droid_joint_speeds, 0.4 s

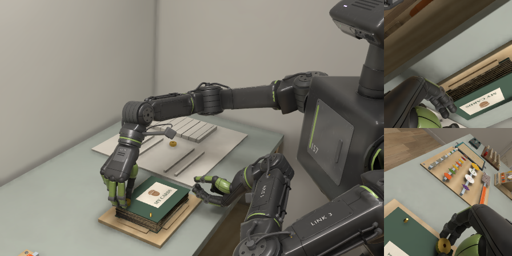R joints 67 38 -65 85 84 -63 -17, 552 -122 917, -4 3 -100, 54 84 0, 17, tips 13 31 124, 24 64 125, 6 62 125, -10 42 56, -22 42 51. L joints 60 6 -97 124 8 -86 -95, 359 -143 938, 82 -57 0, 6 10 99, 14, tips 15 -32 124, 24 -61 125, 6 -61 125, -10 -40 66, -22 -40 59. Torso joints 414. Base. Camera 567 738 1528, -18 -89 -42, -98 17 7

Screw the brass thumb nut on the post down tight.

[-0.19, -0.12, 0.12, 0.54, -1.50, -0.58, 2.42, 0.98, 0.003, 0.000, 0.000, 0.000, 0.000, 0.000, 0.000, 0.000, 0.000, 0.000, 0.003, -0.002, 0.000, 0.000, 0.000, 0.00, 0.00, 0.00, 0.00, 0.01, 0.00, 0.00, 0.85, 0.000, 0.000, 0.000, 0.000, 0.000, 0.000, 0.000, 0.000, 0.000, 0.000, 0.000, 0.000, 0.000, 0.000, 0.000, -0.002, 0.000, 0.000, 0.000]
